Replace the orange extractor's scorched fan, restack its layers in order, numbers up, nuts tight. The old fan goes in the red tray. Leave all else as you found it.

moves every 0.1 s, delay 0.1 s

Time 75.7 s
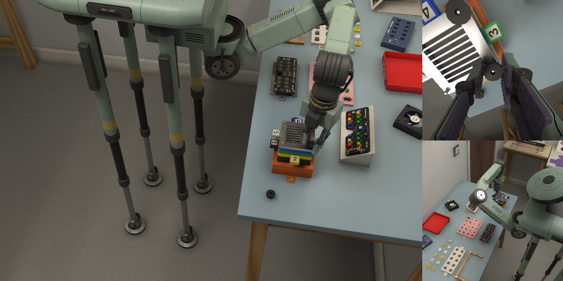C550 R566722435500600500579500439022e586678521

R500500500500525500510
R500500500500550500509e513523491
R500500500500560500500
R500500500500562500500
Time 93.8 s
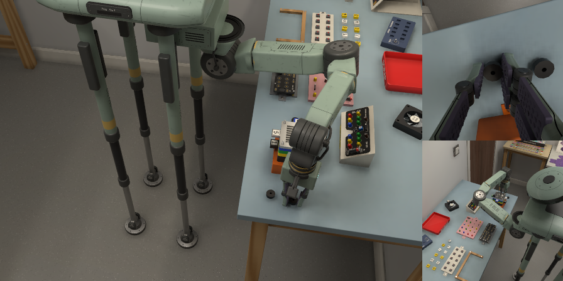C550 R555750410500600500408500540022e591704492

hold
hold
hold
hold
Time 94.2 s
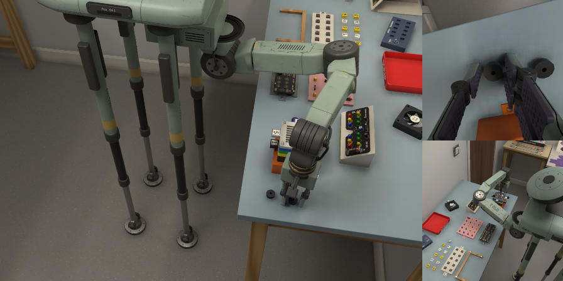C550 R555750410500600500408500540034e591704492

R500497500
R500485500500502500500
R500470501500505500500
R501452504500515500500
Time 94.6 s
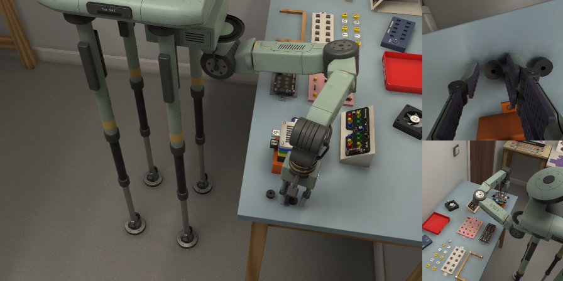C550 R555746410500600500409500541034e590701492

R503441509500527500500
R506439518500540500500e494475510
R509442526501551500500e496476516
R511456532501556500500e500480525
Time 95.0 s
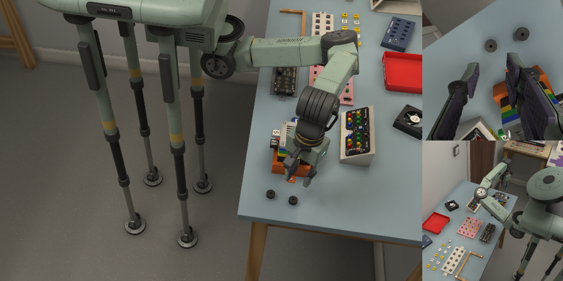C550 R557722416500600500437500577034e588692496

R512468535500559500500e503485530
R513478538500562500500e506492533
R513485538501560500500e506496534
R513493538501561499500e507503532
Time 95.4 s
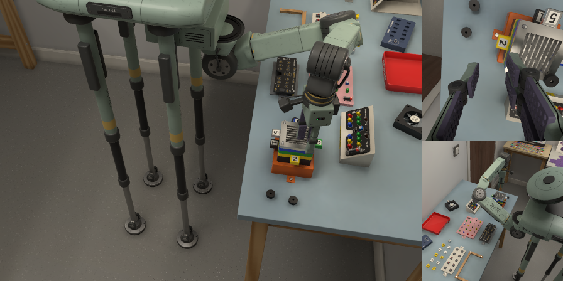C550 R562709431500600499517501599034e590687509

R513498538501562499500e507506533
R513502536501562500500e506506534
R512505534501560500500e505506534
R509508527501555500500e504508527
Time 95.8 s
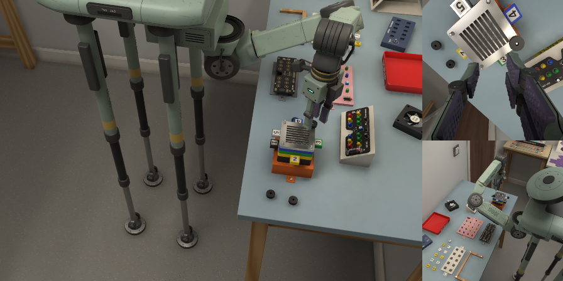C550 R567709446500600499586500550034e592690524

R506511519501547500500e503508519
R503520509501529500500e503508514
R501529503501512500500e500502515
R500528500e499500512
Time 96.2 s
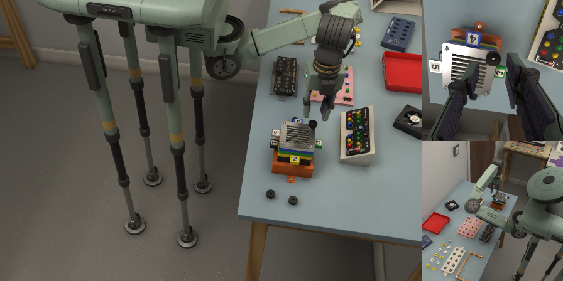C550 R569715453500600500600500497034e593693531

R500520500
R500510500
hold
hold
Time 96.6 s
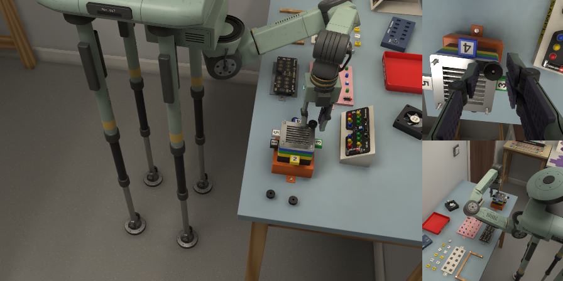C550 R569723453500600500600500497034e593694533

hold
R500500500500508500497
R501500499500515500478
R500500499500512500500
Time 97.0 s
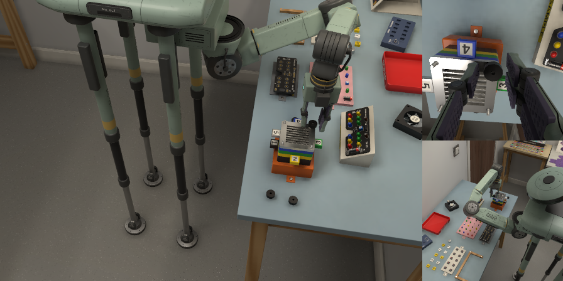C550 R569723453500600500599500486030e594696532

hold
hold
R500499500500495500500
R500499500500475500500
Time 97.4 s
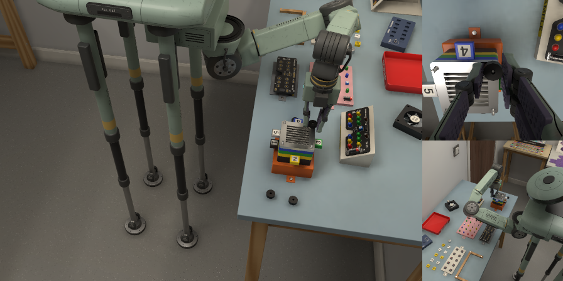C550 R569723453500600500599500484022e594696532

R500499500500452500500e488474514
R500499500500441500500
R500499501500439500500
R500499501500438500500e489480509
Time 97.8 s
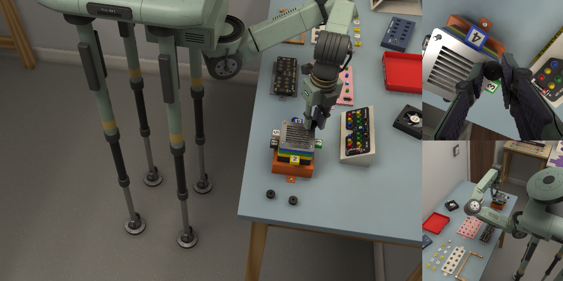C550 R569723453500600500582500558022e589685538

R500499501500438500500e497494503
R500499501500439500500e499499501
R500499501500439500500e499499501
R499499501500438500500e500500500
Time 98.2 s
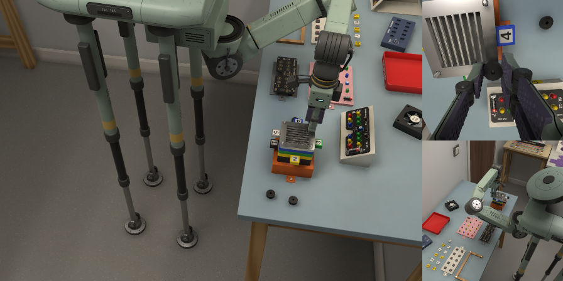C550 R569722453500600500507500600022e587683538

R499499500500437500500e501501500
R499499500500437500500e500500500
R499499500500438499500e501502500
R499499500500438499500e502503500
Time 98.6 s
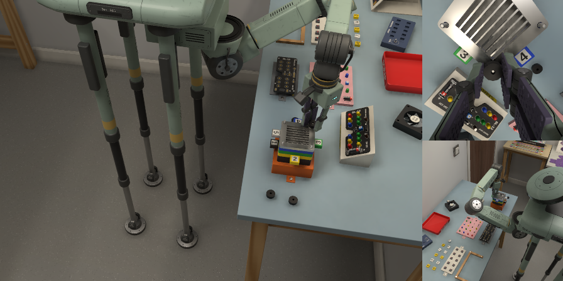C550 R569722453500600500426500567022e587683538

R499499500499438500500e499499501
R499499500499438500500e498497502
R499500500499439500504e500501500
R499499500500437500500e503504498
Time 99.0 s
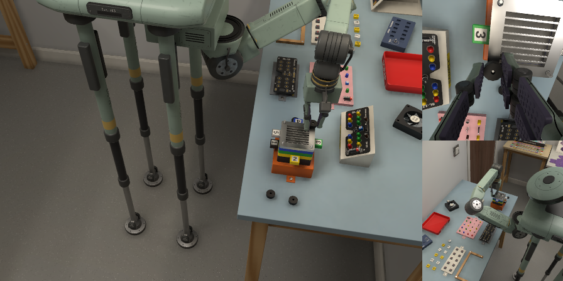C550 R569722453500600500401500483022e587683539

R499499500500438500500e500499499
R499499499500437500500e498497500
R500499499500439499500e499499500
R500499499500437499500e501502498
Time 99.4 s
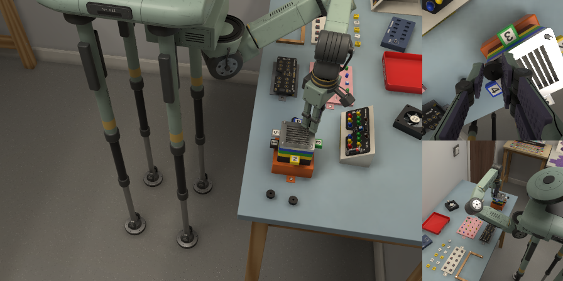C550 R569722453500600500450500413022e587683539

R500499499500437500500e501501499
R500499499500437500500e500499500
R500499499500437500500e498496501
R500499500500438499500e499498501
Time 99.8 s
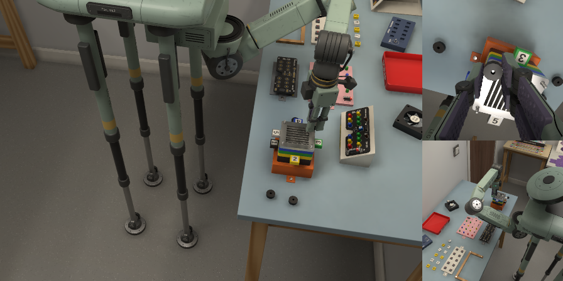C550 R569722453500600500547500412022e587682539

R500499500500441499500e494491503
R500499500500462500500
R500500500500486500500
hold
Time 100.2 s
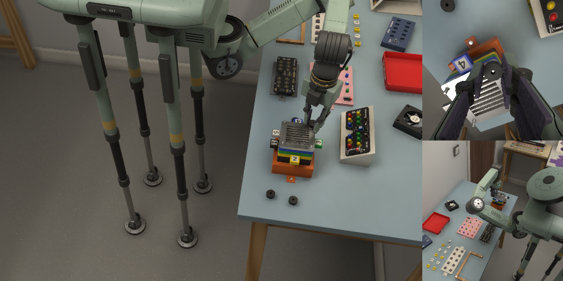C550 R569722453500600500581500441022e585679540

hold
R500499500500525500510
R500499500500550500509
R500500500500561500500e520533486
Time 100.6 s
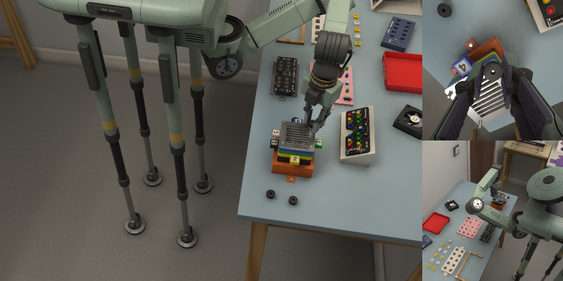C550 R569722453500600500556500417027e588684538

R500501500500562500500
R500501500500562500500e509519491
R500500500500562500500e501503498
R500499500500561499500e499498500
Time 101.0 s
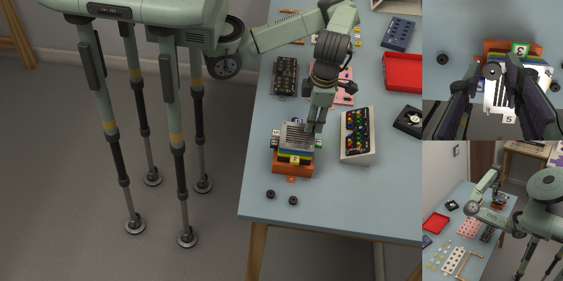C550 R569722453500600500460500408031e593692534

R500500500500561500500e501502498
R500501500501562500500e501502499
R501500500500561500500e499498501
R500499500500562500500e499498501
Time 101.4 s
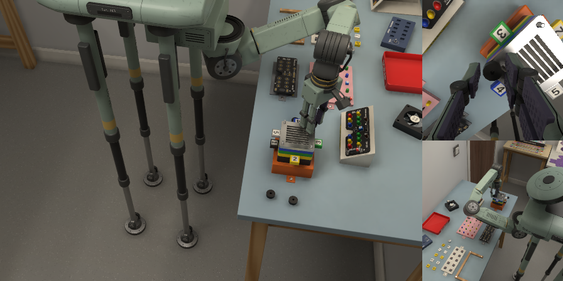C550 R569722453500600500407500462031e593693534

R500500500500563500500e499498501
R500500500500563500500e500500499
R500500500500563500500e500499500
R500500500500562500500e500500499
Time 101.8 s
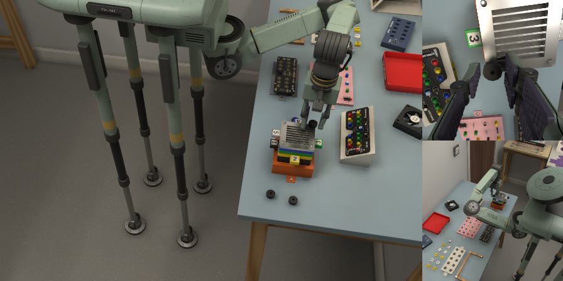C550 R569722453500600500419500559031e593692534

R500500500500561500500e500500500
R500500500500562500500e500501499
R500500500500561500500e500500500
R500500500500563500500e500501499
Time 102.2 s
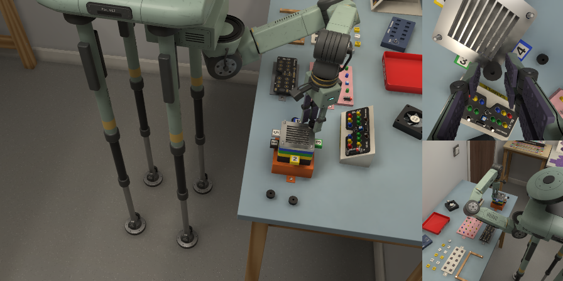C550 R569722453500600500485500599031e593693534

R500500500500562500500e500500500
R500500500500563500500e500500499
R500500500500562500500e499498500
R500500500500563500500e498496501
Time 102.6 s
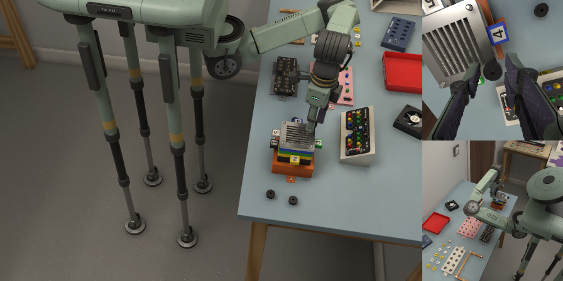C550 R569722453500600500567500574031e593693534

R500500500500554500487e500500499
R500500500500512500500
R500500500500467500500
R500500500500443499500
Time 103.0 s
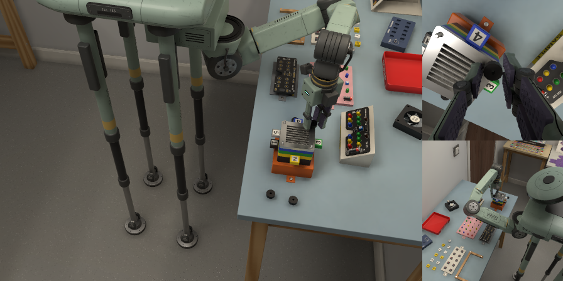C550 R569722453500600500582500557023e591689536

R500499500500437499500e487477510
R500499500500437500500e492487505
R500499500500437500493e497495502
R499499500500437500504e500499500
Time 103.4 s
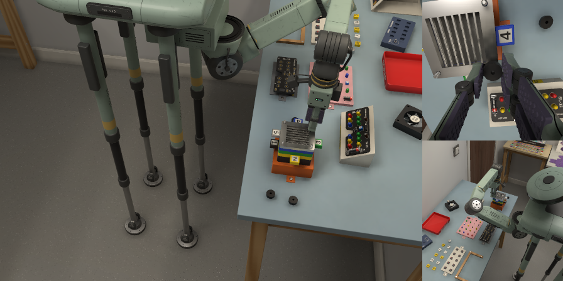C550 R569722453500600500506500600022e587683538

R499499500500437500500e501501500
R499499500499437500500e500500501
R499499500499439500500e501501500
R499499500499438500500e501502500
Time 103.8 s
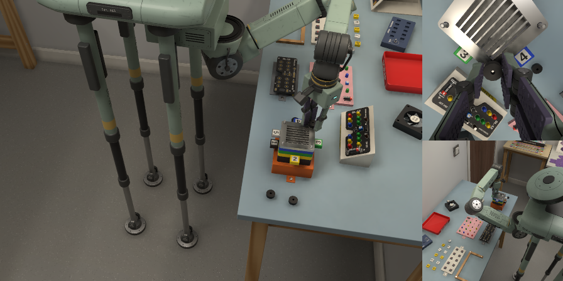C550 R569722453500600500425500566022e588683538

R499499500500439500500e499498501
R499499500500437500500e498498501
R499499500499438500500e500501500
R499499500499438500500e502504499
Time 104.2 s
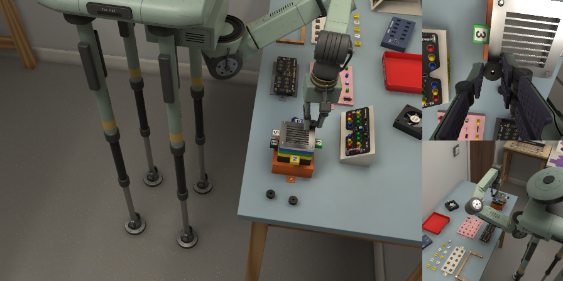C550 R569722453500600500404500472022e587683538

R499499500499439500500e500499500
R500499500500439500500e499497501
R500499500500438500500e499499500
R500499500500439500500e501502499
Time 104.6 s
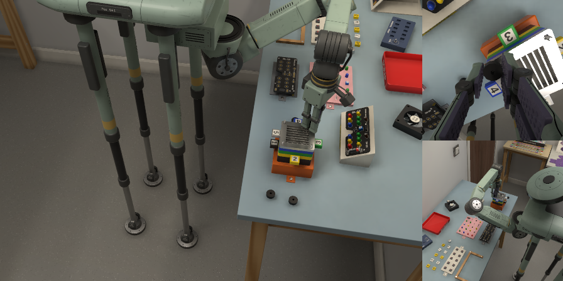C550 R569722453500600500450500413022e587683539

R500499500500437500500e500501499
R500499500500437500500e500500500
R500499500500437500500e497495502
R500499500500438500500e497494502
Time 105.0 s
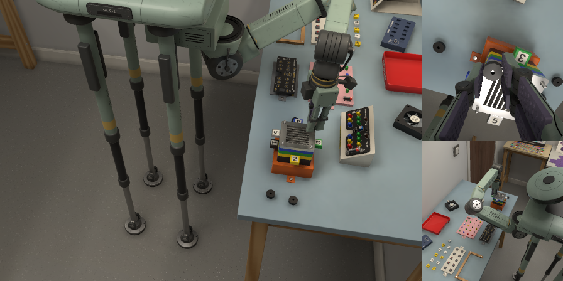C550 R569722453500600500537500407022e587682539

R500499500500442499500e494490504
R500500500500462499500
R500500500500484499500
hold
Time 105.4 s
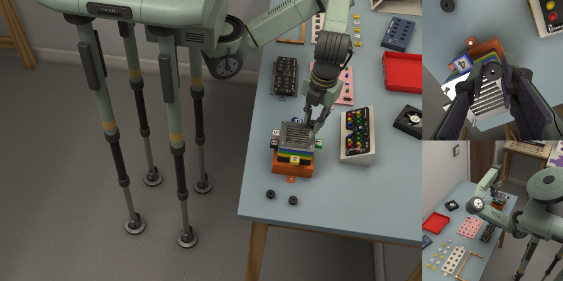C550 R569722453500600500581500441022e585679540

R500500500500500500500
R500500500500505500510
R500499500500525500509
R500499500500548500500e517527490
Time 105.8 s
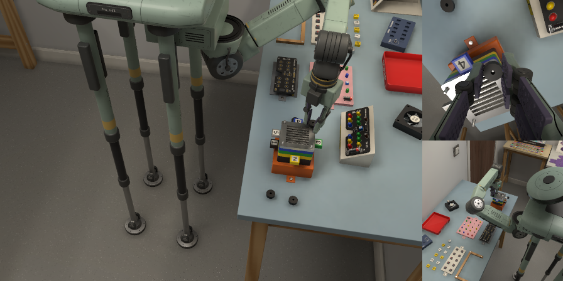C550 R569722453500600500572500430027e586681539

R500500500500559500500
R500501500500562500500
R500501500500563500500e509519490
R500500500500563500500e502504497
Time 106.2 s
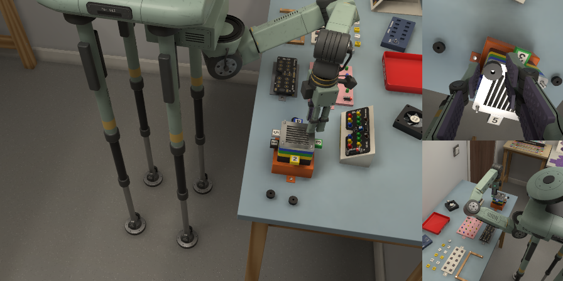C550 R569722453500600500494500400031e593693534

R500500500501563500500e500499499
R500500500500561500500e499498500
R500501500500562500500e500501500
R500500500500563500500e499498501
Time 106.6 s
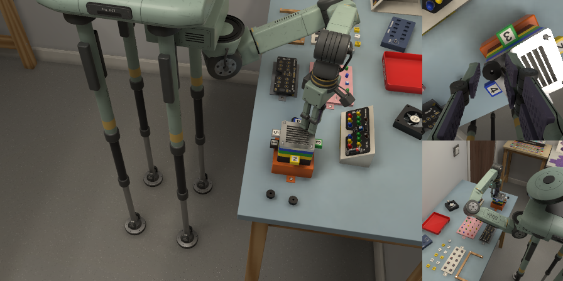C550 R569722453500600500418500443031e593692534

R500499500500563500500e500500499
R500500500500561500500e500500500
R500500500500562500500e501502499
R500500500500561500500e500499500
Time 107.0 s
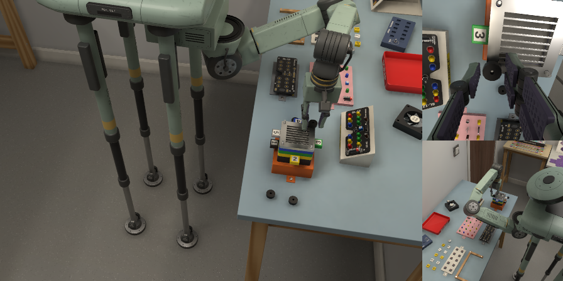C550 R569722453500600500404500528031e593692534

R500500500500563500500e500500500
R500500500500562500500e500500500
R500500500500562500500e501502499
R500500500500563500500e500500500
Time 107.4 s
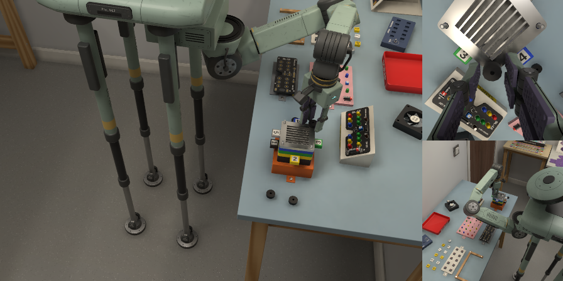C550 R569722453500600500463500593031e593693534

R500500500500562500500e498496502
R500500500500562500500e499499500
R500500500500562500500e501503498
R500500500500562500500e501502499
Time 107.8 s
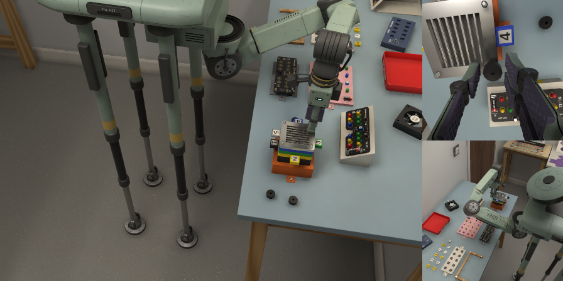C550 R569722453500600500549500587031e593693534

R500500500500562500500e499497501
R500500500500554500487e500499500
R500500500500513500500
R500500500500467500500
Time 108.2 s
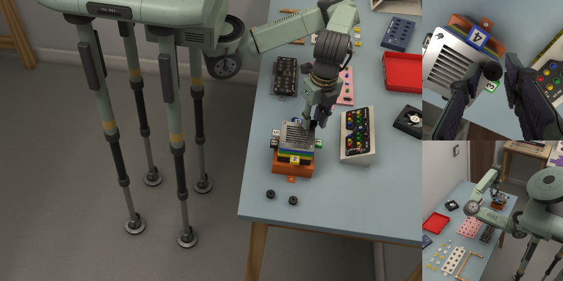C550 R569722453500600500591500542025e592692534

R500500500500442500500
R500500500500437500493e485474511
R500500500500437500500e491486505
R500500500500438500500e498497500
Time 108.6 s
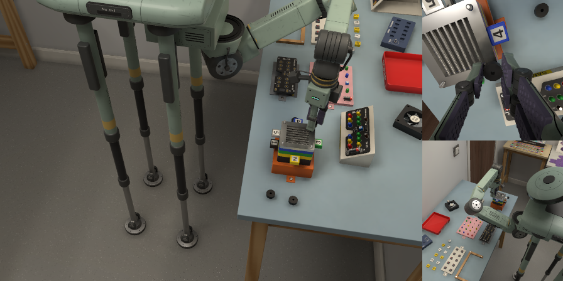C550 R569722453500600500528500596022e587683539

R500500500500437500500e501501499
R500500500500438500500e501501499
R500500500500439500500e500501499
R500500500500437500500e500501499
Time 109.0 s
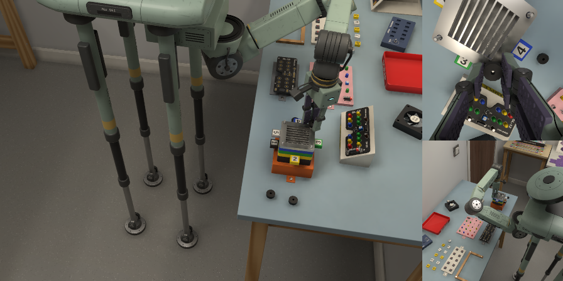C550 R569722453500600500443500582022e588683538

R500500500500437500500e498497501
R499500500500438500500e498497501
R499500500500437500500e500500500
R499500500500438500500e502503499
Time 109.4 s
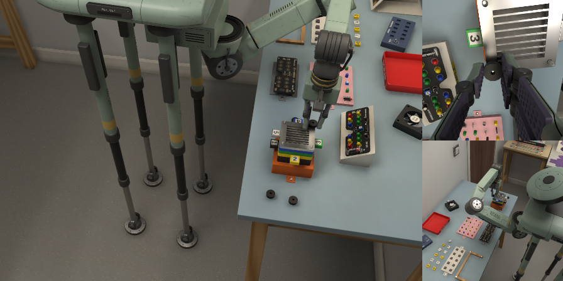C550 R569722453500600500400500507022e587683538

R499500500500437500500e503504499
R499500500500437500500e500499500
R499500500500437500500e499498501
R499500500500438500500e499498501
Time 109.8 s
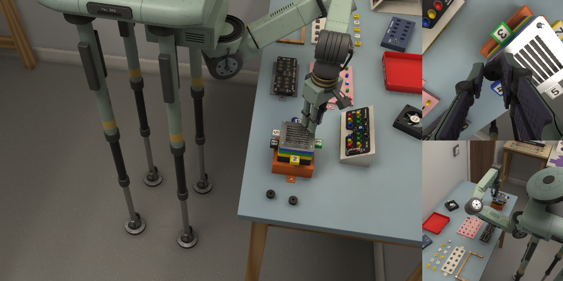C550 R569722453500600500442500418022e587683539

R499500500500437500500e499499500
R499500500500439500500e500501499
R499500500500438500500e501502498
R499500500500437500500e498497500
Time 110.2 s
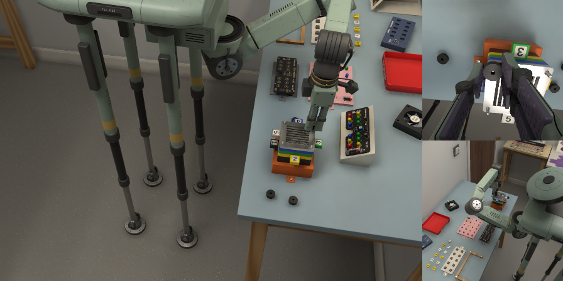C550 R569722453500600500516500401022e587683539

R500500500500437500500e497495501
R500500500500442500500e494490503
R500500500500464500500
R500500500500485500500
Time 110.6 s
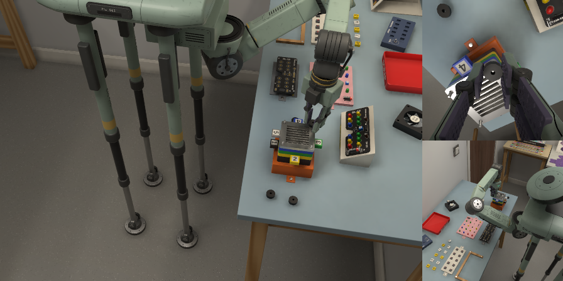C550 R569722453500600500580500439022e585679540

hold
hold
R500500500500525500510
R500500500500550500509e517528488
